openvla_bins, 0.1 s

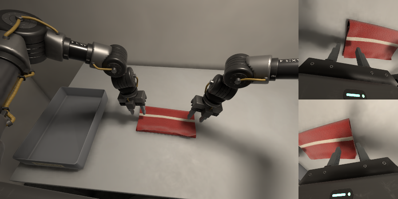R 212 84 654, -20 61 77, 97 25 6, 48. L -52 57 677, 20 65 73, 97 -1 -26, 48. Base. Head 8 50. Camera 621, 0 -64 -77

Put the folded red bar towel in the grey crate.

128 130 130 128 128 128 111 128 129 130 128 128 128 110 128 128 128 128 128
